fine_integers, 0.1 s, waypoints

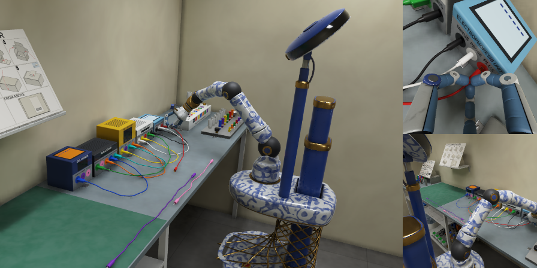R 678 -143 843, 60 28 -75, 42 -91 0, 6, tips 0 -10 133, 9 5 131, -10 6 133. Base. Camera -186 1846 1573, 30 -90 -33, -94 -34 8
67822,-14342,84332,-27424,-6018,-10284,553,0,-1011,13311,925,487,13077,-1000,614,13299,0,0,0

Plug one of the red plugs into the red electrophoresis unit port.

68535,-14273,84372,-27416,-6018,-10332,0,0,-709,13144,823,486,13074,-608,400,13091,8,22,2
